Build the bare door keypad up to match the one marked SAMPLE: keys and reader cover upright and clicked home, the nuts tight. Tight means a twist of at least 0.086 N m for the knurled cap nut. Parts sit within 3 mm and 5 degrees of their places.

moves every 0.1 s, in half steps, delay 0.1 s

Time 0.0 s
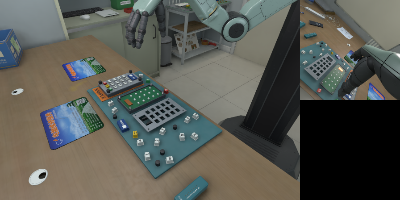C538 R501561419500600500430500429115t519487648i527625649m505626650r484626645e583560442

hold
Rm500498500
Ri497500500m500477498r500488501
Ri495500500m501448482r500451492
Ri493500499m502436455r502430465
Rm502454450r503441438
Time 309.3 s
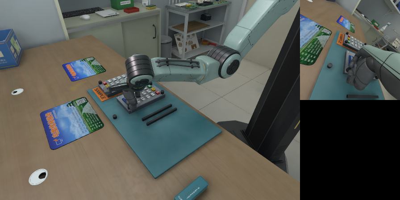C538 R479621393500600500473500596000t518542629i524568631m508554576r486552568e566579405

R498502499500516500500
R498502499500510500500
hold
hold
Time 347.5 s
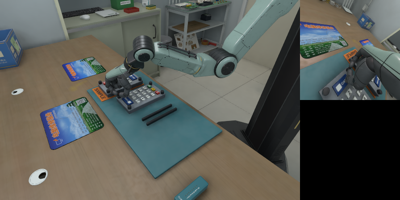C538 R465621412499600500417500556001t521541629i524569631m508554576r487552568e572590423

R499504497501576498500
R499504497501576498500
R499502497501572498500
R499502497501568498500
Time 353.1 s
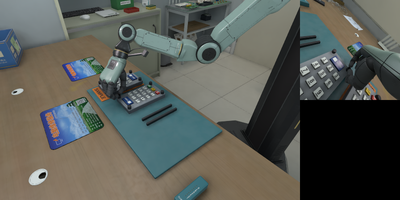C538 R463621411500600500439500421000t522542629i527569631m508552586r487549576e560582439

R503502499500570500500t503515492m500500496r500500497
R504502498502568501500i499486492m500500496r500501497
R504502498502566501500m500500496r500501497
R503502499500566500500
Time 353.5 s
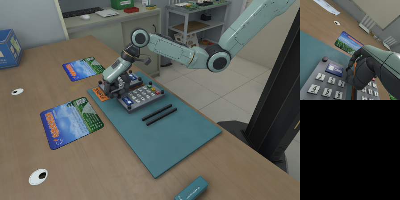C538 R464621412500600500407500463000t521542629i526569631m508552581r487549572e571590435

R503502499500566500500m500500497r500501497
R501502498503566499500
R501502498503568499500m500501498r500501497
R501502498502570501500
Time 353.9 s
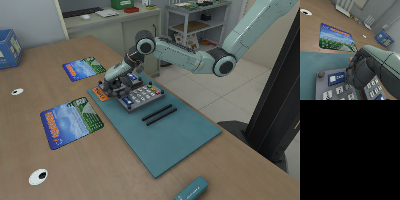C538 R465621412500600500401500513000t522542629i524569631m508552577r487551569e574592430

R501502498502570501500
R499502497501570498500
R499502497501572498500
R499502497502574501500
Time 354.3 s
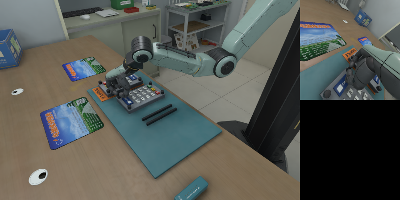C538 R465621412500600499421500562000t522541629i524569631m508553576r487551567e571589422

R499502497503574499500
R498502496501574498500
R498502496501570498500
R498502496501564498500
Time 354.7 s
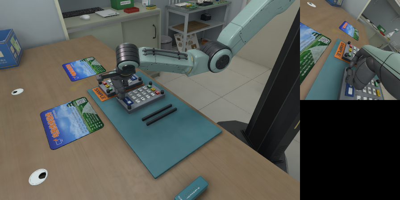C538 R466621411499600500467500594000t521542629i524569631m508553576r487551567e561579415

R497502498498558499500
R497502498498554499500
R500502500497548498500
R500502500496538500500
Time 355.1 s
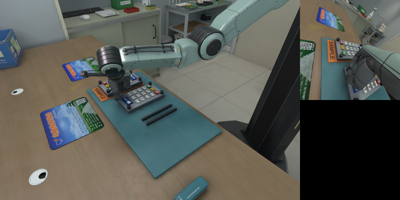C538 R465621411499600499510501600000t522542629i524569631m508553576r487551567e549563410

R500502500496524500500
hold
hold
Ri502487493m500501499r500501500
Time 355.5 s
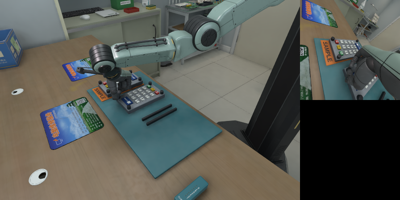C538 R465621411499600497524503597000t522541629i524569631m508553576r487551567e544554410

R497502501500498500500t501508497i501494497
R497502501501492498500t500499500i500499500m500499500r500499500
R496502500503476499500i500501500m500499501r500499500
R496502500506460499500
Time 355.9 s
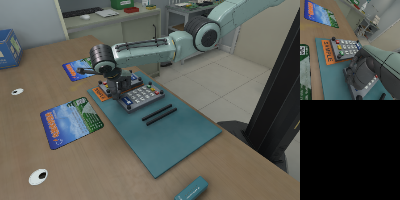C538 R465621411499600497519503598001t522541629i524569631m508553576r487551567e544555410

R498502499506450499500t500498500i500502500
R500502500502446501500t500498500i500502500
R502502501502442501500t500498500i499504500m500500502r500500502
R501500503502438501500m500500503r500499503
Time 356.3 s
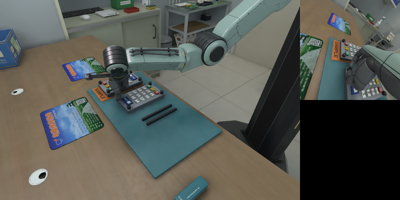C538 R465621411500600500481500598004t522539629i524571631m508553577r487551567e553569411

R499500502500434500500i500502500m500499507r500499506
R499502502500430500500t500501500m500500507r500499506
R501502503500430500500m500500507r500499507
R501500503499430502500m500500505r500499506
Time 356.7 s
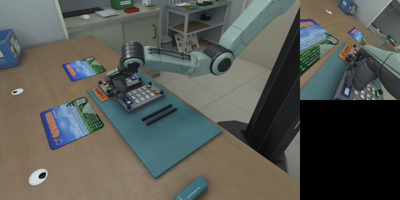C538 R464621411501600500435500576005t522539629i524574631m508552584r487549574e565583417

R499500502499430502500m500500504
R497500501499430502500
R497500501499432502500r500500501
R497500501500434500500
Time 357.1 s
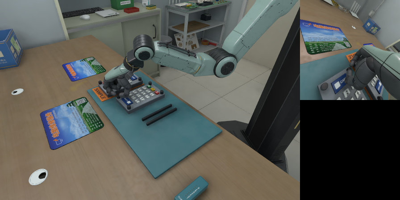C538 R464621411500600501405500532004t522540629i524574631m508552589r487549579e573591425

R497502501498436499500
R497500501497436501500
R497500501497436501500
R498500499498436499500
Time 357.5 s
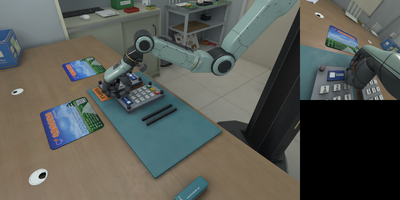C538 R464621411500600501401500483004t522540629i524574631m508552589r487549579e574592431

R498500499498436499500
R498500499498436499500
R498500499498434499500
R500500500498432499500
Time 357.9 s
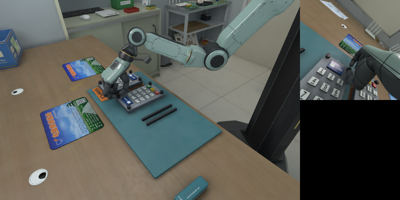C538 R463621411499600501422500438004t522540629i524574631m508552589r487549579e568588436

R500498500499430497500
R498498499499430497500
R498500499499434497500
R499500497499438497500
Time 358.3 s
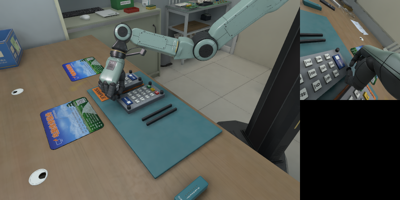C538 R463621411499600501464501407004t522540629i524574631m508552589r487549579e556578440

R501498498499450497500
R501496498500464500500
R501498498500480500500
hold
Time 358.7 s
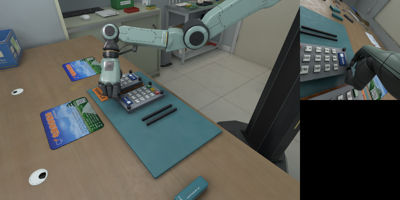C538 R463621410499600501498501400004t522540629i524574631m508552589r487549579e546566440

hold
hold
R500500500500502500500t500503500i500496500
R500500500500508500500t500505500i500494500
R499500502500526500500
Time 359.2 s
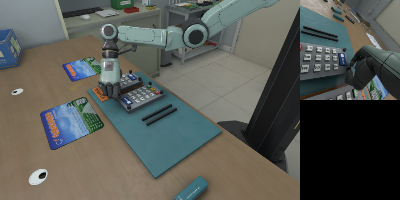C538 R463621410500600501498501400003t522540629i524573631m508552589r487549579e545564440

R501500503498544499500t500499499
R502502501497558501500t501503497i501496497m500500499r500500499
R501502503500566500500m500500498r500500498
R501502503500568500500t501505498i501496498m500500497r500500497
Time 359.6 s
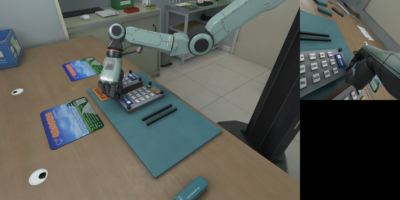C538 R463621411500600500468500405000t522541629i524569631m508552589r487549579e553575440

R502502501499568502500i501495498m500500497r500500497
R502500501502568501500t501506498i501494498m500500497r500501497
R502502501502568501500m500500497
R502502501500566500500t502507497i501493497r500501498
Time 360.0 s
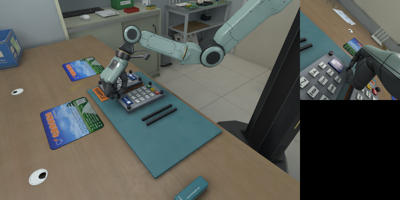C538 R463621411500600500425500434000t521542629i525569631m508553585r487549576e565586438

R502502501500564500500
R502502501502564501500t503508496i501493496m500500498r500500498
R503502499502564501500
R501502498502564501500t503510495i501491496m500500498r500500498
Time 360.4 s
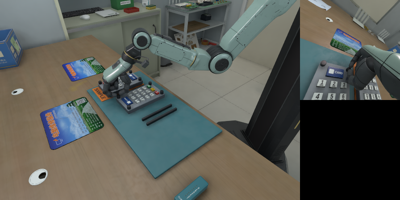C538 R464621412500600500402500478000t520542629i525569631m508553583r487550573e573591433

R501502498502564501500
R502502497502566501500t505512495i502491496m500500498
R502502497501568498500
R500502496501568498500t506513494i502490495r500501499
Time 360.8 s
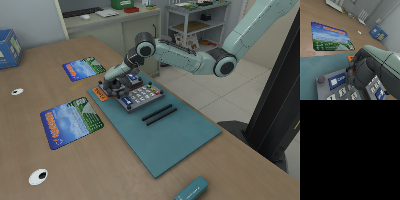C538 R464621412499600500404499527000t519542629i524568631m508553581r487550572e574592427

R500502496503568499500
R500502496503570499500t506514493i502489494m500501498r500501498
R500502496501572498500
R499502494501572498500t507515492i502488493
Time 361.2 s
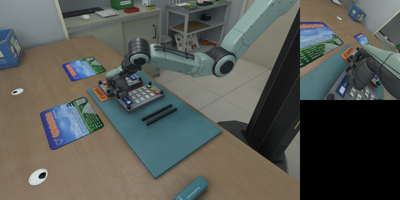C538 R465621412499600500431500572000t519542629i525568631m508553579r487551570e568586419

R498502496501570498500
R499502497501568498500t507517491i501487493m500500499r500500499
R499502497501562498500
R499502497501550498500
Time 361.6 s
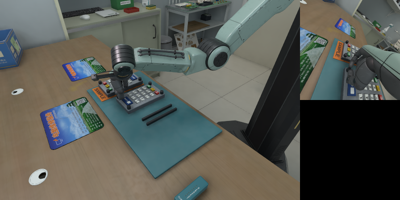C538 R465621411499600500477500597000t518542629i526568631m508554578r487551569e557573412

R499502497498536499500
R498502499498520499500t509517490m500500499r500501499
hold
R498502499499502497500
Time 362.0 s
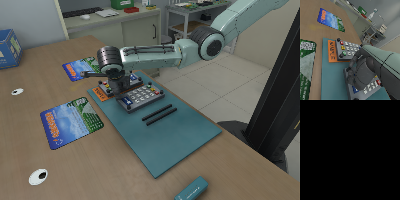C538 R465621411499600500505500600000t518542629i526569631m508554577r487551568e549563410

hold
hold
R498502499498504499500
R498502499498510499500
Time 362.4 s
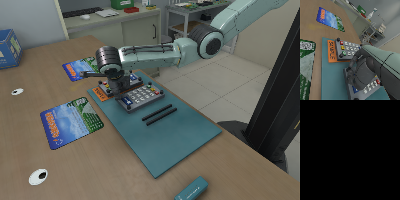C538 R465621411500600500505500600000t518542629i526569631m508554576r487552568e548562410

R498502499497518501500
R498502499497522501500
R498502499496520500500
R498502499497516498500t509517490
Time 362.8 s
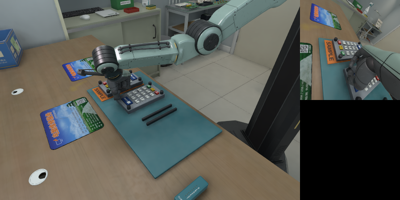C538 R465621411499600498517502599000t519542629i526569631m508554576r487552568e545557409

R500502500498510499500
hold
hold
Rt507514493i501490495
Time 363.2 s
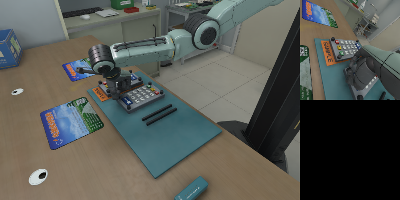C538 R465621411499600497524503597000t520542629i526569631m508554576r487552568e543553409

Rt502505498i500496498
R498502499t500499500i500501500
hold
R500500500t500498500i500501500
Ri500502500
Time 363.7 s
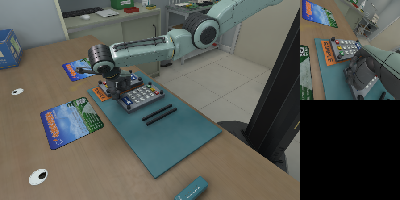C538 R465621411499600497524503597001t520541629i525569631m508554576r487552568e543552409

Rt500496500i500504500m500500501r500499501
Rt501494500i499507500m500499506r500498505
Rt501492501i498509499m500498509r500499506
Rt502490501i498510499m500498509r500499506
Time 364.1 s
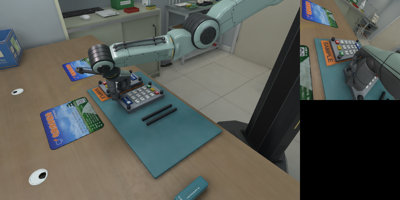C538 R465621411499600497524503597007t520537629i525574631m508553578r487551569e543552410

Rt501491500i498510499m499500507r500499506
Rt500492499i498509500r500498505
Ri499505500m500501503r500499504
Rt500498499
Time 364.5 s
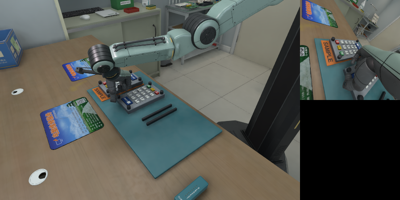C538 R465621411499600497524503597024t522526629i523586630m508552588r487549577e543552410

hold
hold
R500496500
R500490500
R500484500
